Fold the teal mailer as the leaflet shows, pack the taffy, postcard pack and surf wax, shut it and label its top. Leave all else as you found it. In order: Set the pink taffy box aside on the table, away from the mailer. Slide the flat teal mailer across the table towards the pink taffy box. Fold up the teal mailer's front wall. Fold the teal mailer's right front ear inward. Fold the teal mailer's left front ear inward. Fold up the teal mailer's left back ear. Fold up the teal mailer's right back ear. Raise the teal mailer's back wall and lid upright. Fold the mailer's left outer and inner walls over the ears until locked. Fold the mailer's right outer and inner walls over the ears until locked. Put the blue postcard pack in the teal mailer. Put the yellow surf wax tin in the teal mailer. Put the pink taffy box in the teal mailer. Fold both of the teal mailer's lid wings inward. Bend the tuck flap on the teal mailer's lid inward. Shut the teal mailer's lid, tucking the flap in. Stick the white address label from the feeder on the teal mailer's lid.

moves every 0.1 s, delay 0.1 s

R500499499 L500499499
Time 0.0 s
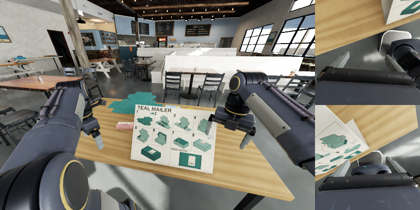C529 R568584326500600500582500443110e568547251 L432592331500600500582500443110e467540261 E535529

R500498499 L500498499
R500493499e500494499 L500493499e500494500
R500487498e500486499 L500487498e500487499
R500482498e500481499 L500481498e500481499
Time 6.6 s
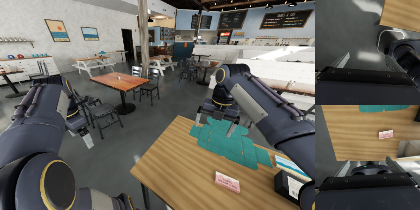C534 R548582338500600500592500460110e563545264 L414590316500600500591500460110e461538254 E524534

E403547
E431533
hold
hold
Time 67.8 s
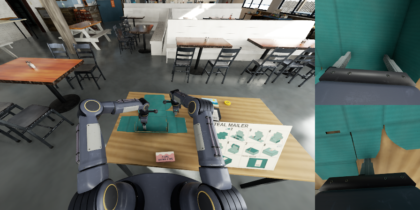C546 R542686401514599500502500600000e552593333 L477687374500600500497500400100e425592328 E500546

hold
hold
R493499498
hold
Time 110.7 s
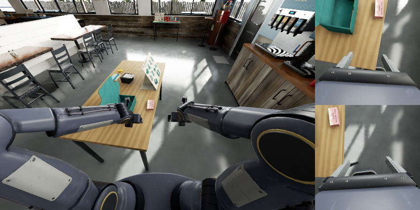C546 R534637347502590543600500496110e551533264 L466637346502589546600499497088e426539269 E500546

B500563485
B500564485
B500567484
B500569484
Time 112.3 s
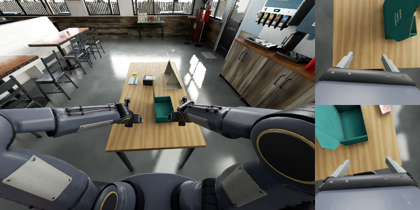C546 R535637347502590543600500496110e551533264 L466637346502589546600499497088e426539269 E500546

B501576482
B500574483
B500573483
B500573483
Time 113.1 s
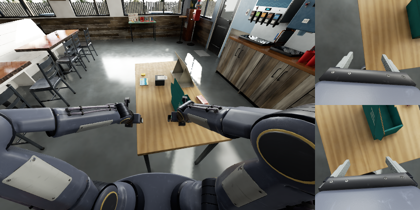C546 R535637347502590543600500496110e552533264 L466637346502589546600499497088e427539269 E500546

B500567485
B500565485
B500562485
B500560486
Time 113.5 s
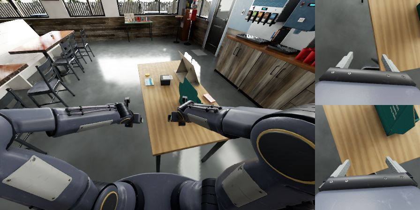C546 R535637347502590543600500496110e555533265 L466637346502589546600499497088e430539268 E500546

B500559486
B500556487
B500555487
B500553488
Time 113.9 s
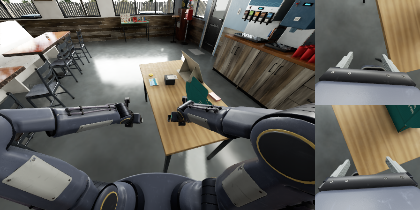C546 R535637347502590543600500496110e551533264 L466637346502589546600499497088e426539269 E500546

B500549489
B500547489
B500544490
B500541490
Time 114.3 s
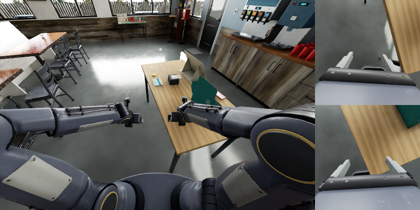C546 R535637347502590543600500496110e552533264 L466637346502589546600499497088e427539269 E500546

B500539491
B500536492
B500533493
B500530493
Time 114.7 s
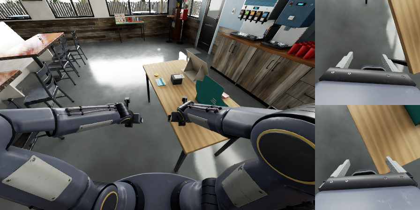C546 R535637347502590543600500496110e553533264 L466637346502589546600499497088e428539269 E500546

B500526494
B500523494
B500519495
B499517496
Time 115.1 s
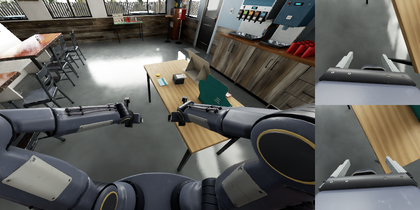C546 R535637347502590543600500496110e551533264 L466637346502589546600499497088e426539269 E500546

B499513497
B500509498
B500506499
B500503499
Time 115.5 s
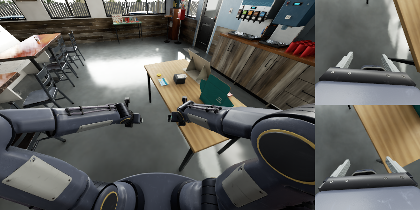C546 R535637347502590543600500496110e551533264 L466637346502589546600499497088e427539269 E500546

hold
hold
hold
hold
hold
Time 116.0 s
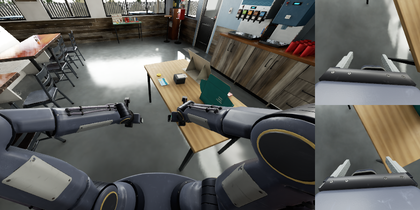C546 R535637347502590543600500496110e551533264 L466637346502589546600499497088e426539269 E500546

B503503498
B507506495
B511510491
B515514488
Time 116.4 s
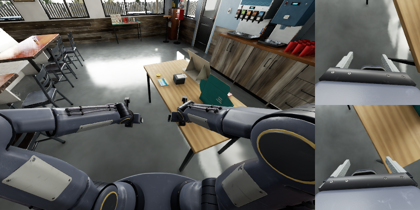C546 R534637347502590543600500496110e551533264 L466637346502589546600499497088e426539269 E500546

B520518485
B524521482
B528524479
B531528476
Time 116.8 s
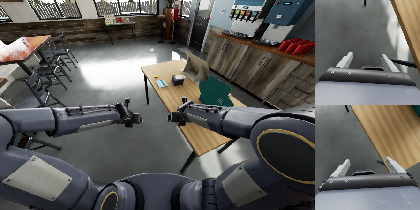C546 R534637347502590543600500496110e551533265 L466637346502589546600499497088e426539269 E500546

B534530474
B538533471
B541536469
B545539466
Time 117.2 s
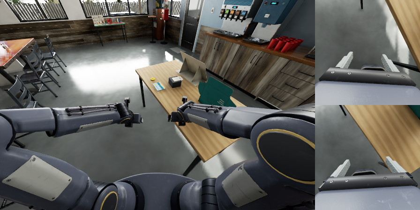C546 R534637347502590543600500496110e553533263 L466637346502589546600499497088e428539266 E500546

B547540465
B549542463
B551544461
B552544461
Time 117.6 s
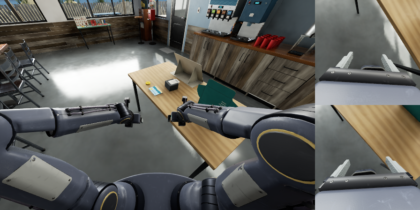C546 R535637347502590543600500496110e552533264 L466638346502589546600499497088e427539269 E500546

B555547459
B555548458
B556548458
B556547458
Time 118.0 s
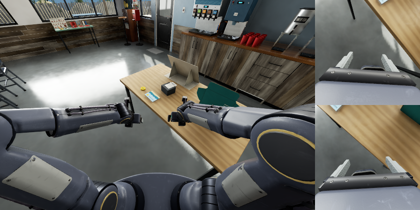C546 R535637347502590543600500496110e551533265 L466637346502589546600499497088e426539269 E500546

B554546460
B555547459
B553545460
B553545460
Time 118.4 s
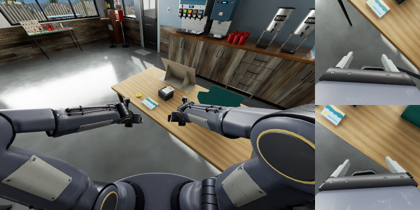C546 R535637347502590543600500496110e554533262 L466638346502589546600499497088e429539265 E500546

B550543462
B548542464
B545539466
B544537467
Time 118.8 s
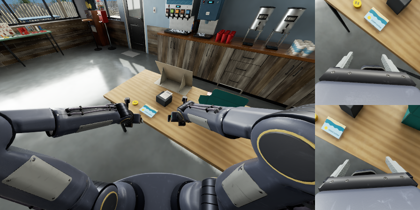C546 R535637347502590543600500496110e552533264 L466637346502589546600499497088e427539269 E500546

B542536468
B539534471
B535531474
B531527477
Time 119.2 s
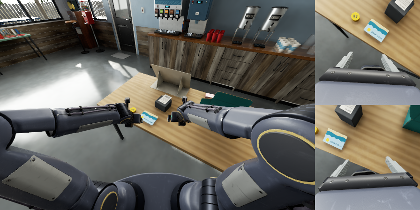C546 R535637347502590543600500496110e552533264 L466638346502589546600499497088e427539268 E500546

B527523479
B523520482
B519517485
B515514489
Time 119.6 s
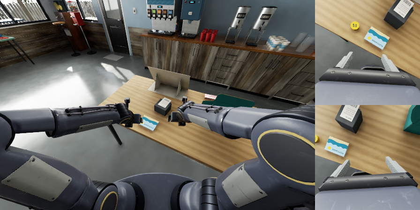C546 R535637347502590543600500496110e552533264 L466638345502589546600499497088e427539268 E500546

B511510492
B506506495
hold
hold
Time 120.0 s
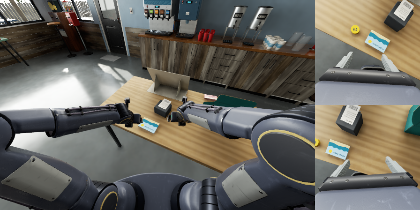C546 R535637347502590543600500496110e552533264 L466637345502589546600499497088e426539268 E500546

hold
hold
hold
hold
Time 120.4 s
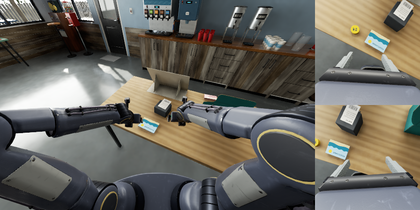C546 R535637347502590543600500496110e551533264 L466637346502589546600499497088e426539269 E500546

R497500500500498500500 L499501502499500500500
R482506508496490498500 L492507518495498500500
R466512516493480496500 L484515535490496500500
R460517520491476495500 L480522543488495499500
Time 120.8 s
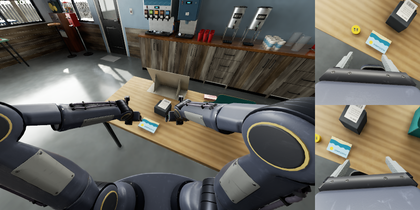C546 R527640351499592538599497512110e548535272 L462641354501592538600499500088e426541278 E500546

R460519519491476495500 L481524541488495499500
R460520518492476495500 L482524539488495500500
R459522518491475495500 L482526539488495500500
R460523518491475496500 L482529538488496500500
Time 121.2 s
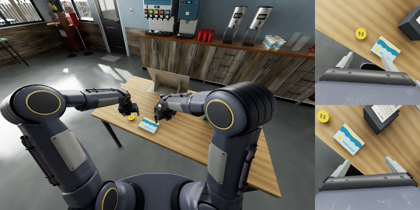C546 R509649359495597523588493548110e540543290 L454652372500598520600498508088e426553300 E500546

R462523518492476496500 L483531537488496500500
R463524517492476496500 L486535533489495500500
R464528516491476495500 L488536526490495500500
R468533515491476495500 L493523514494497500500
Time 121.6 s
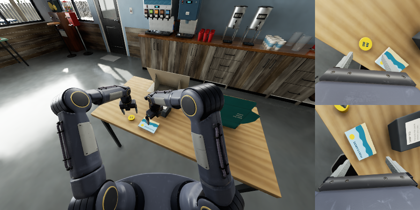C546 R492660367497600508564496577110e530558308 L447668386500600502599500515088e428572318 E500546

R474534512492477496500 L498507504498499500500
R485521506496486498500
R496505501500496500500
hold
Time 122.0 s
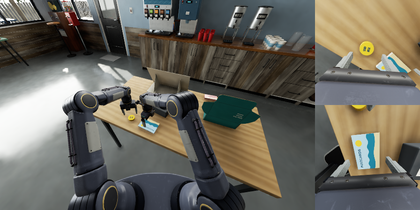C546 R485670370500600500545500589110e525570316 L446670387500600500599500515088e428575320 E500546

hold
R501500500500500500500
hold
hold
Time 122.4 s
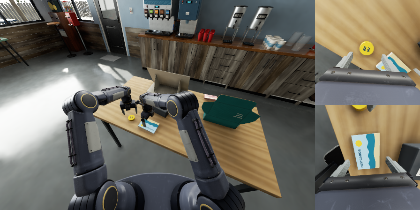C546 R485670370500600500545500589110e525570316 L446670387500600500599500515088e428575320 E500546

L501498500
hold
L501499499
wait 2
R500512500 L499513499
